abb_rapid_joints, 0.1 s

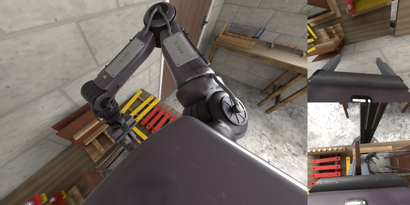R joints 112 31 -121 124 -65 35 -1, 265 -108 263, -50 0 -87, 0 100 0, 12. L joints 139 50 -129 98 -73 24 -65, 543 286 434, 24 -9 -97, 34 94 0, 110. Torso joints 785. Base. Camera 103 -56 755, 38 -46 -80, -77 -64 0
T_ROB_R: MoveAbsJ [111.7,30.8,-120.7,123.6,-64.6,34.9,-1.4], vmax, fine, tool0;
T_ROB_R: g_MoveTo 11.9;
T_ROB_L: MoveAbsJ [139.4,50.2,-129.2,98.4,-72.5,23.5,-65.1], vmax, fine, tool0;
T_ROB_L: g_MoveTo 110.0;
Set_torso [785.0];
Set_base [0.0,0.0,0.0];

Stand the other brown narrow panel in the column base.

T_ROB_R: MoveAbsJ [111.1,30.9,-121.1,123.4,-64.3,34.2,-1.9], vmax, fine, tool0;
T_ROB_R: g_MoveTo 0.0;
Set_base [-0.1,0.0,0.0];
